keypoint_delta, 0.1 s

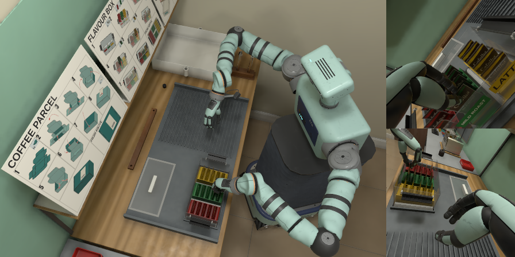R 123 1165 739, 23 94 -25, -73 0 -69, 24, tips 13 21 105, 18 57 106, 3 58 105. L 139 1232 465, -7 100 -3, 94 5 -34, 0, tips 13 -33 105, 18 -46 105, 3 -44 105. Base. Camera 1343, 2 85 52, 100 -2 0

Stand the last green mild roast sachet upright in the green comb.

R500500500503500503497500497t500500500 L499500500t501500500i500498500m500498500 B500500500
